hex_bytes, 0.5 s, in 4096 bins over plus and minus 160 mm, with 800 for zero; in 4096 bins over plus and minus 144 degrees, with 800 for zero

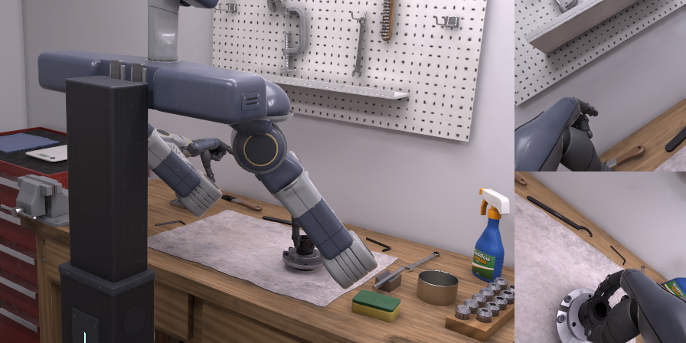R 149 600 1599, -1 100 0, 67 1 74, 43, tips 16 17 125, 24 75 125, 6 76 125, -10 40 65, -21 40 59. L -80 516 1981, 52 78 33, -55 61 -57, 69, tips 15 10 123, 15 -104 124, 6 -43 75, -10 -41 67, -21 -39 59. Base. Camera 677, 1 26 97, 100 -4 0

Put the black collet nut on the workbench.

7FF7ED8138027FB4DBB777F48247F67FD7D87F97FD7D37FC8038007CD7FC8027D480A7FC802800800800487800800800800800800800800800800800800800800800800800800
